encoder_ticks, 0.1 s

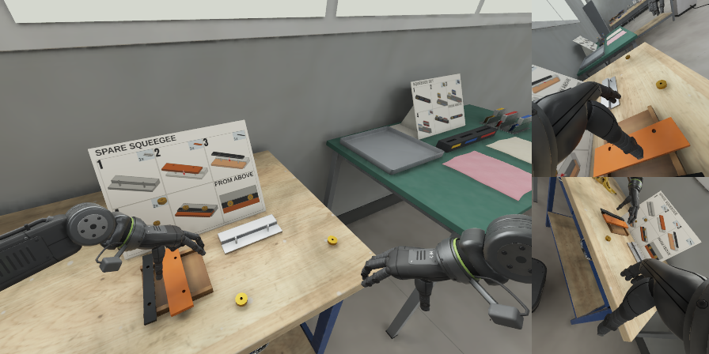R joints 83 99 -89 138 98 -50 -20, 342 -271 1007, 0 0 -100, 58 81 0, 81, tips 13 -10 103, 18 89 104, 3 90 105, -11 90 102, -24 88 86. L joints 71 58 -80 107 101 -47 -19, 484 139 967, -10 -17 -98, -49 87 -10, 81, tips 13 11 103, 20 -89 104, 5 -90 105, -9 -33 56, -18 -33 50. Torso joints 747. Base. Head -7 36. Camera 140 -11 1434, 81 -10 -58, -12 -99 0
2996,3174,1034,3620,3164,1479,1821,81,13,-10,103,18,89,104,3,90,105,-11,90,102,-24,88,86,2857,2712,1132,3262,3202,1508,1828,81,13,11,103,20,-89,104,5,-90,105,-9,-33,56,-18,-33,50,747,0,0,2048,1970,2452

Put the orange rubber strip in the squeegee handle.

2996,3174,1034,3620,3165,1479,1820,81,13,-10,103,18,89,104,3,90,105,-11,90,102,-24,88,86,2951,2679,1009,3224,3215,1537,1750,81,13,10,103,20,-89,104,5,-90,105,-8,-33,56,-18,-33,50,747,0,0,2048,1971,2453
